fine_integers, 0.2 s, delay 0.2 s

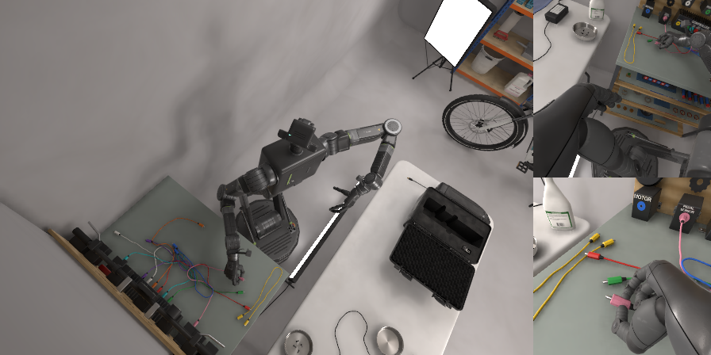R 311 -453 28, 46 28 -84, 51 -86 -1, 0, tips 18 38 105, 18 59 107, 7 43 64, -10 41 57, -22 41 52. L 235 134 258, -63 -41 -66, -71 65 27, 96, tips 15 12 123, 21 -106 124, 4 -106 125, -13 -107 122, -28 -104 102. Base. Camera 539 -696 1720, -35 35 -87, 53 84 13
31096,-45278,2811,-27730,-7655,-8013,0,1761,3760,10503,1833,5910,10681,663,4346,6433,-957,4105,5709,-2150,4065,5209,23521,13449,25781,10438,-20460,1134,9600,1503,1199,12308,2110,-10567,12423,398,-10620,12530,-1255,-10690,12154,-2815,-10438,10221,0,0,0

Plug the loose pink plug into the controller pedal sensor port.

24887,-50639,7404,-28644,-3103,-8211,0,2237,6404,8378,2537,3135,8515,663,4446,6278,-1019,4259,5570,-2132,4108,5174,23468,13462,25790,10446,-20466,1128,9600,1502,1199,12308,2109,-10566,12424,398,-10619,12530,-1255,-10692,12154,-2815,-10437,10222,1,3,1
